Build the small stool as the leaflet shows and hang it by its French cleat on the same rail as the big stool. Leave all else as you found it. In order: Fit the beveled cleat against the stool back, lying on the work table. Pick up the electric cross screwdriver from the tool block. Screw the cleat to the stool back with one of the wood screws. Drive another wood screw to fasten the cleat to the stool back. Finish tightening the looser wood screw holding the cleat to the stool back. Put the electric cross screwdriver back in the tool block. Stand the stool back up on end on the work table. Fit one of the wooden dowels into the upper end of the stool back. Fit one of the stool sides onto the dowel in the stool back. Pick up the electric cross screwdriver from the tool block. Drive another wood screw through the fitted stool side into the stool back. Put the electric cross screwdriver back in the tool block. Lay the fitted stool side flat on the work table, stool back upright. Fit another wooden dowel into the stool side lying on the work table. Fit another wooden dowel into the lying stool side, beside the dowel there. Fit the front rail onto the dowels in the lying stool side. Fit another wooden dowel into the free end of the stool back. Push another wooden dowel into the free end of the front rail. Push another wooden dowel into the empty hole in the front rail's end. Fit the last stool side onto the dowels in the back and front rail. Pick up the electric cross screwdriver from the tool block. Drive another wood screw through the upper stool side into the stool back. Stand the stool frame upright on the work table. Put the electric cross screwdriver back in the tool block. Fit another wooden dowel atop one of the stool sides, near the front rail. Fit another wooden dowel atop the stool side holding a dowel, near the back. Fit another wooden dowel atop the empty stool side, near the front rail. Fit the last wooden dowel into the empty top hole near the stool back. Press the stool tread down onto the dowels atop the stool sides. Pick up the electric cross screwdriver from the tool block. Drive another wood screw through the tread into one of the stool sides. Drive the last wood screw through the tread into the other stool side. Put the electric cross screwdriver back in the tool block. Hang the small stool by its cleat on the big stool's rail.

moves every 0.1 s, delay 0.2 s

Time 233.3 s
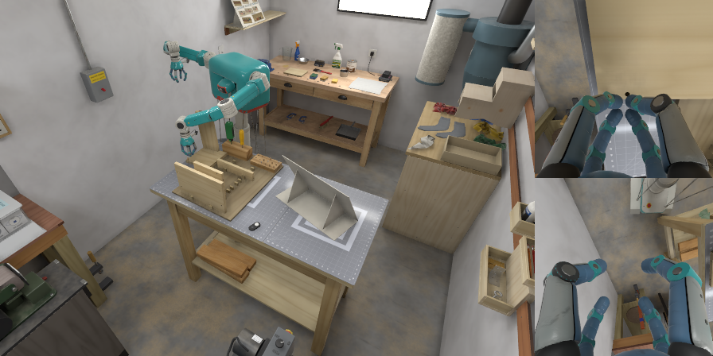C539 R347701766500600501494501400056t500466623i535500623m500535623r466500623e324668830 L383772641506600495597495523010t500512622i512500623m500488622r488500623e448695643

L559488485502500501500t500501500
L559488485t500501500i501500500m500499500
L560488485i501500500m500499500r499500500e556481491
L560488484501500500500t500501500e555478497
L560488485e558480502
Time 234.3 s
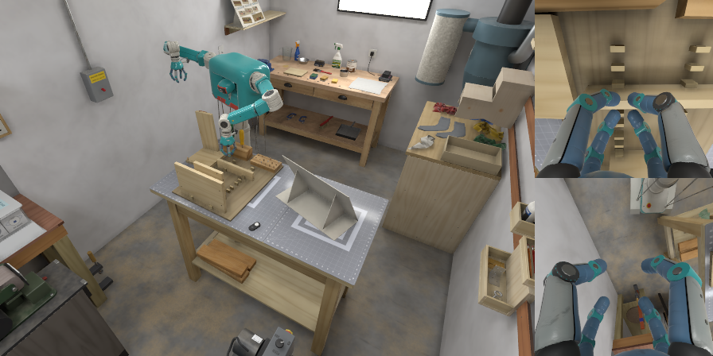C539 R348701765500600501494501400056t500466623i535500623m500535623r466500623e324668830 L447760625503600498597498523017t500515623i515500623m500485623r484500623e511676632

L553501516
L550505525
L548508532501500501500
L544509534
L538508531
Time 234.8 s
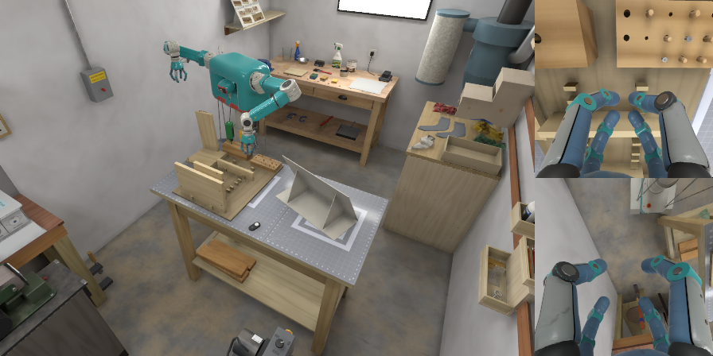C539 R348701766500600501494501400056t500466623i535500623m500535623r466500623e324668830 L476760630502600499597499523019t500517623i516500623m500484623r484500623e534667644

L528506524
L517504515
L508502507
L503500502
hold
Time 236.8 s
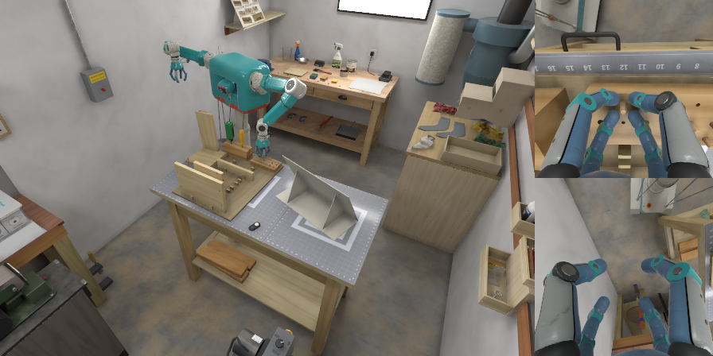C539 R348701766500600501494501400056t500466623i535500623m500535623r466500623e324668830 L494777645500600500597500523019t500517623i516500623m500484623r484500623e540667649

Lr505500500
Lt500495500i494500500m500506500r505500500
Lt500495500i494500500m500506500r505500500
Lt500496500i494500500m500506500r505500500
Lt500495500i494500500m500506500r505500500
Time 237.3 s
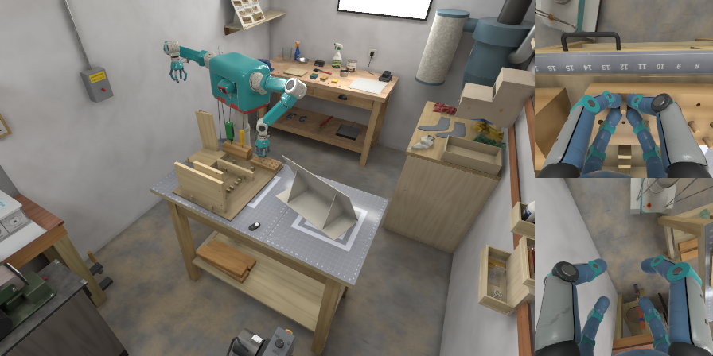C539 R348701766500600501494501400056t500466623i535500623m500535623r466500623e324668830 L494777645500600500597500523011t500513623i512500624m500488624r487500623e540667649

L501500500500500499500t500499499i497500498m500503498r502500498
Lt500493495i488500492m500512492r512500492
Lt500486491i479500485m500521485r521500486
Lt500483489i475500481m500525481r525500482
Li476500482m500524482r524500483
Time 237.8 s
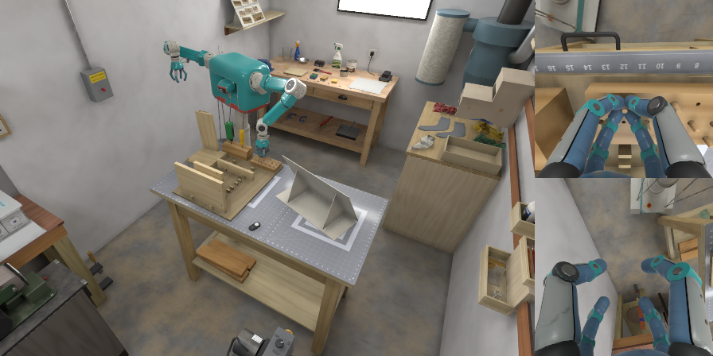C539 R348701766500600501494501400056t500466623i535500623m500535623r466500623e324668830 L494777645500600500597500523004t500509623i508500623m500492623r491500623e540668648

Lm500524483
Li477500483
hold
hold
L501491500
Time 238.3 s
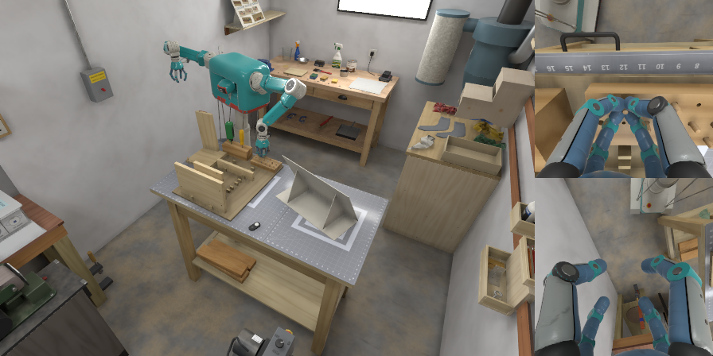C539 R348701766500600501494501400056t500466623i535500623m500535623r466500623e324668830 L494777645500600500597500523002t500508622i507500622m500493622r491500622e540668648

L500482500
L495473499
L488467496
L473470488
L459478481
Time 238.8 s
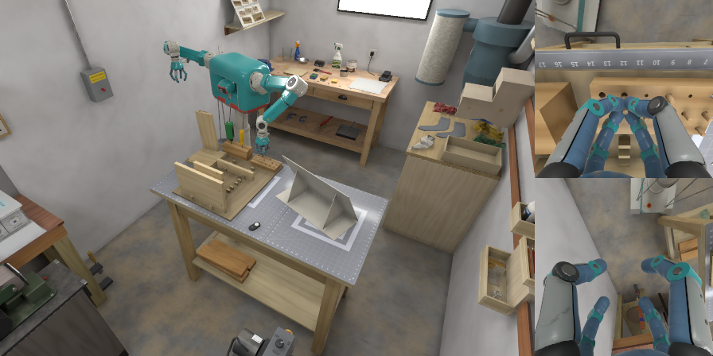C539 R348701766500600501494501400056t500466623i535500623m500535623r466500623e324668830 L493771645501600500597499523002t500509622i506500622m500493622r491500622e542664651

L450483476500500499500
L446484475499500499500e465515471
L445485476499500499500
L446485476499500499500
L447486478
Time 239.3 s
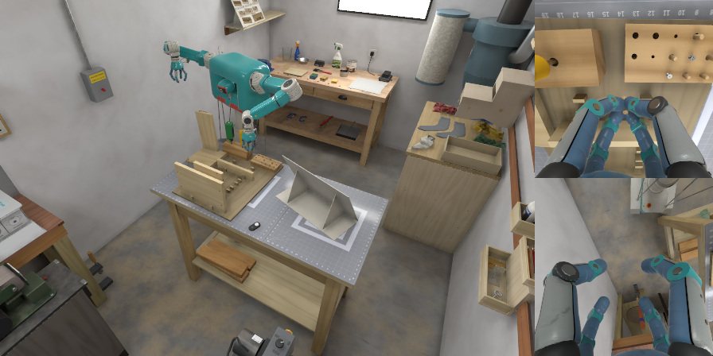C539 R348701765500600501494501400056t500466623i535500623m500535623r466500623e324668830 L471759635502600500597499523002t500509622i506500622m500493622r491500622e532668643

L447488480499500499500
L447493485
L446498492e448511488
L446504501499500500500
L447509508498500499500
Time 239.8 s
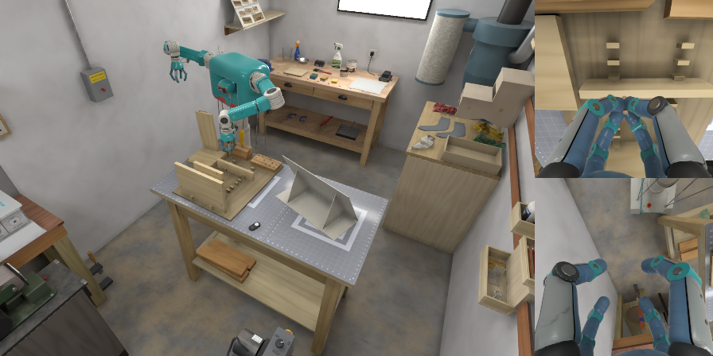C539 R348701766500600501494501400056t500466623i535500623m500535623r466500623e324668830 L442753623504600499597496523002t500509622i506500622m500493622r491500622e508675631

L448515514i477501484m499523484r524501483
L448518518
L447520521499500499500
L447520522e444518515
L447520522e445517520
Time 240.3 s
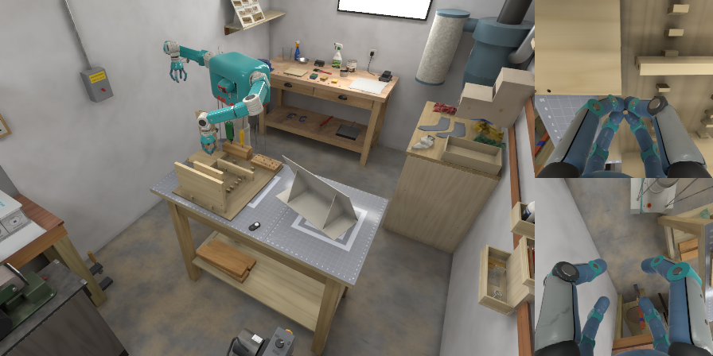C539 R348701766500600501494501400056t500466623i535500623m500535623r466500623e324668831 L413760627505600497597495523002t500509622i506500622m500493623r491500622e479684630

L449519521499500500500t500483489i477501484m499523484r524501483
L456520518i477501484m499523484r524501483
L467521514499500500500i477501484m499523484r524501483
L483513507i477501484m499523484r524501483
L495503502i477501484m499523484r524501483
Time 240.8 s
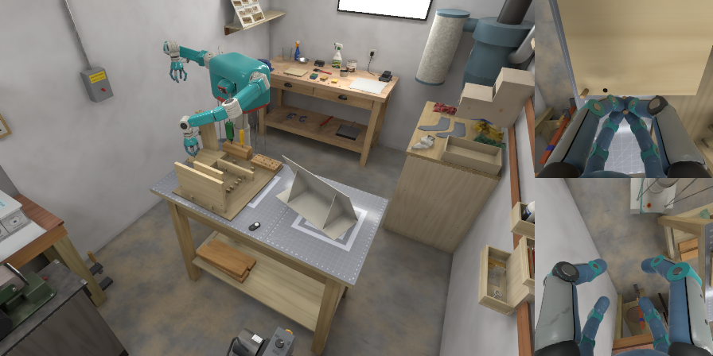C539 R347701766500600501494501400056t500466623i535500623m500535623r466500623e324668830 L385771638507600496597494523002t500508622i506500623m500493623r491500622e450694641

L501499500i477502484m499523484r524501483
Li477502484m499523484r524502483
Li477502484m499523484r524502483
Li477502484m499523484r524502483
L501500501i477502484m499523484r524502483
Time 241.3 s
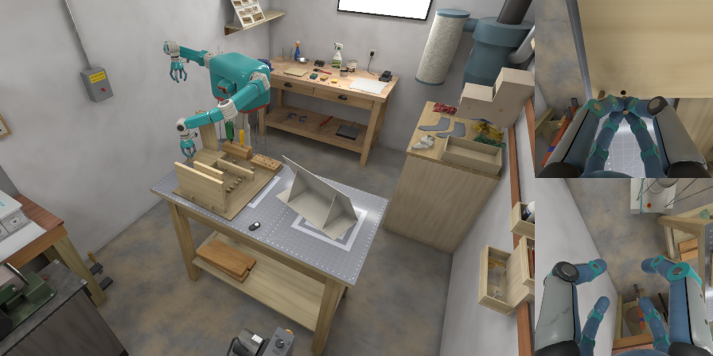C539 R348701766500600501494501400056t500466623i535500623m500535623r466500623e324668830 L380775640507600496597494523002t500508622i506500623m500493623r491500622e445698646

L501502501i477502484m499523484r524502483
L500503501i477502484m499523484r524502483
L500504501i477502484m499523484r524502483
L501504501i477502484m498523484r524502483
L502504501i477502484m498523484r524502483
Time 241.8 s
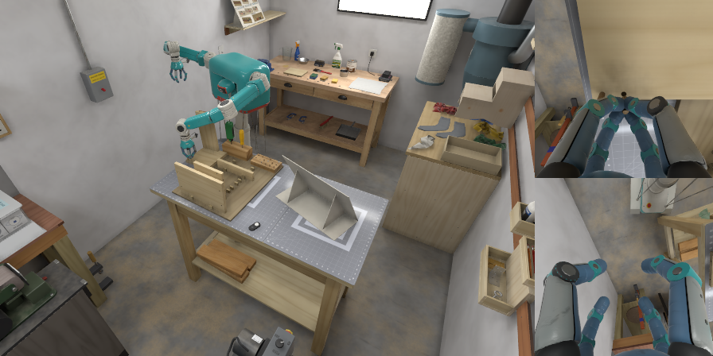C539 R348701766500600501494501400056t500466623i535500623m500535623r466500623e324668830 L380776640507600496597494523002t500508622i506500623m500493623r491500622e445698646

L501504500i477502484m498523484r524502483
L501504500i477502484m498523484r524502483
L501504500i477502484m498523484r524502483
L502505500i477502484m498523484r524502483
L502507500i477502484m498523484r524502483
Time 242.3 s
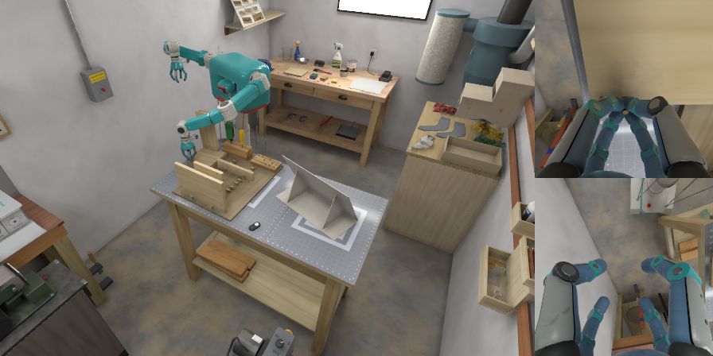C539 R348701766500600501494501400056t500466623i535500623m500535623r466500623e324668830 L380779640507600496597494523002t500508622i506500623m500493623r491500622e444700647

L502508499i478502484m498523484r524502483
L502509499i478502484m498522484r524502483
L503510499i478502484m498522484r524502483
L503510499i478502484m498522484r524502483
Li478502485m498522485r524502483
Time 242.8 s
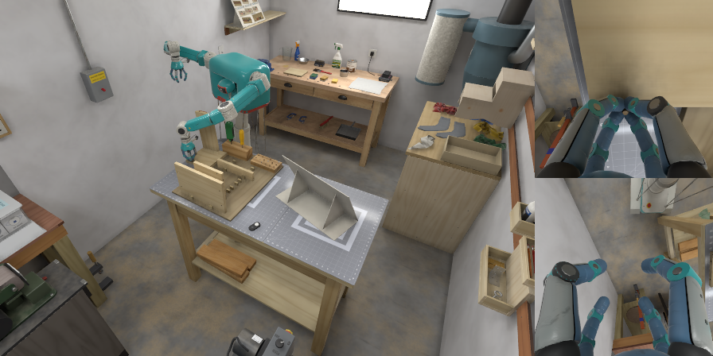C539 R348701766500600501494501400056t500466623i535500623m500535623r466500623e324668830 L380781640507600495597494523001t500508622i506500622m500494622r491500622e444701647

Lt499483488i478502484m498522485r524502483
Lt500484489i477500482m500523482
hold
Lt500487492i481500487m500519487r520500487
L503506499t500495497i492500496m500507496r508500496
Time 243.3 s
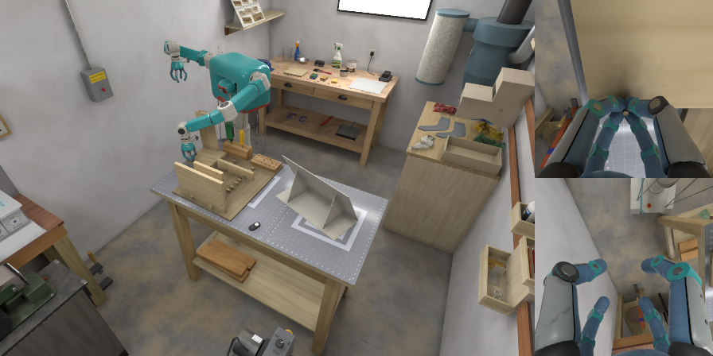C539 R348701766500600501494501400056t500466623i535500623m500535623r466500623e324668830 L380781640507600495597495523001t500509622i506500622m500494622r491500622e444702647

L503503499t500501500i501500501m500499501r499500500
L503501499t500502500i502500500m500497500r498500500
L502498500t500500499i500500499m500499500r500500499
L501486500t500501500i501500500m500499500r499500500
L501475501499500499500t500503500i502500500m500498500r497500500e500483496
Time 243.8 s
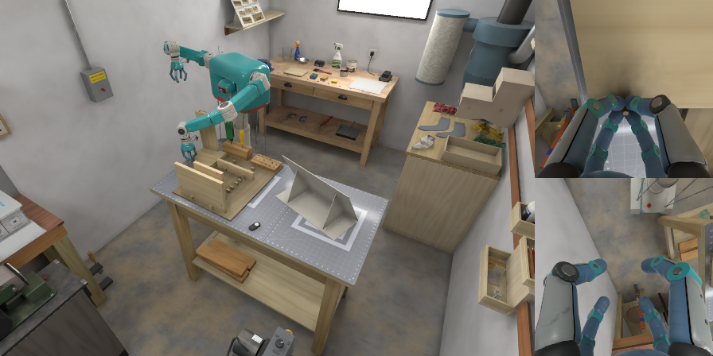C539 R348701766500600501494501400056t500466623i535500623m500535623r466500623e324668830 L380781640507600496597494523006t500511622i508500623m500492623r489500623e444702647

L507473498497502497500t500511501i514500500m500486500r490500501
L514476493495504494500t500503501i507500500m500494500r496500500
L520481489493506492500t500508500i512500500m500488500r490500500
L522484488492507491500t500503500i504500500m500496500r496500500
L523485489492506490500t500510500i510500500m500490500r490500500
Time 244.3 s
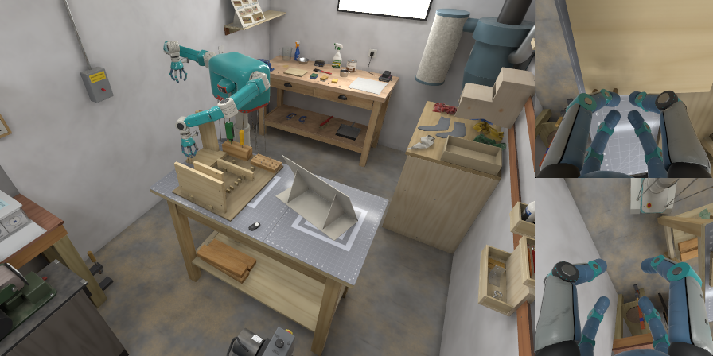C539 R348701766500600501494501400056t500466623i535500623m500535623r466500623e324668830 L383772638512599491597490521021t500518623i517500623m500484623r483500623e446694644

L523485489492506490500t500504500i504500500m500496500r496500500
L523485488492507490500t500508500i509500500m500491500r491500500
L523485487491507490500t500503500i504500500m500496500r496500500
L523485488491507490500t500508500i508500500m500491500r491500500
L523485488492506490500t500504500i504500500m500496500r496500500e504485496
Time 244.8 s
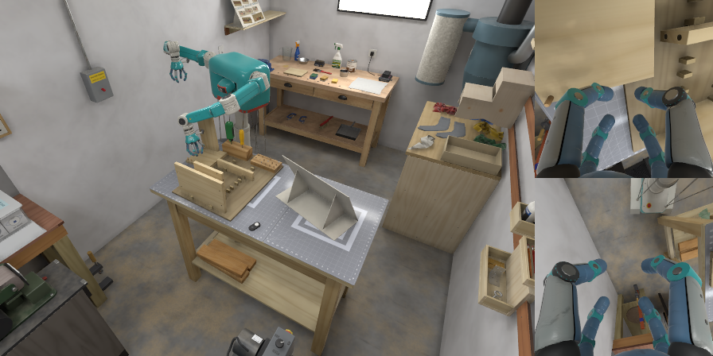C539 R348701766500600501494501400056t500466623i535500623m500535623r466500623e324668830 L396764631527593474596475511039t500526623i526500623m500474623r474500623e449687641

L523486489492506490500t500505500i505500500m500495500r495500500
L521487489493506491500
L516490492495504493500
L510493495496502496500
L505496498498501498500
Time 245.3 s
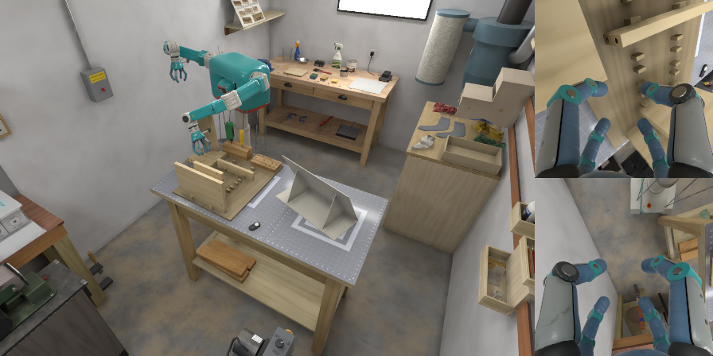C539 R347701766500600501494501400056t500466623i535500623m500535623r466500623e324668830 L408756624538582457591460504054t500534623i534500623m500467623r467500623e452680639

hold
hold
hold
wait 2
L501498502
hold
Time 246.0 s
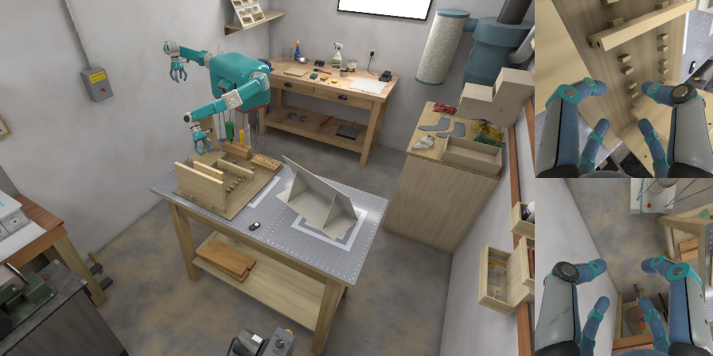C539 R348701766500600501494501400056t500466623i535500623m500535623r466500623e324668830 L410755622540579454590456504056t500535623i534500623m500466623r466500623e453679639

hold
hold
B501500503
B502500515
B504500533
R501499499 L502499500 B507501549
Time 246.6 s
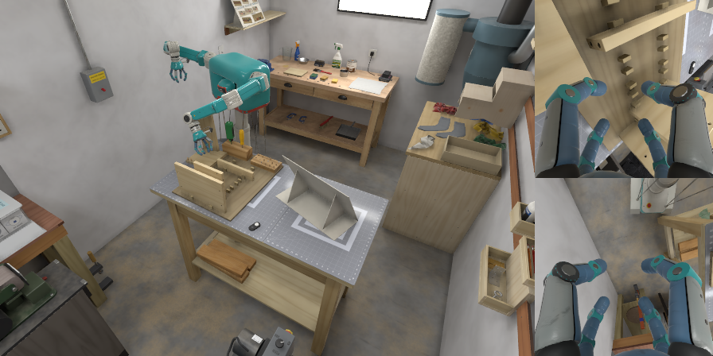C539 R347701765500600501494501400056t500466623i535500623m500535623r466500623e323668830 L411755622540579454590456504056t500535623i534500623m500466623r466500623e453679639

L502500499 B509502559
B509504564
B510506562
L501498501 B509508550
B507510532
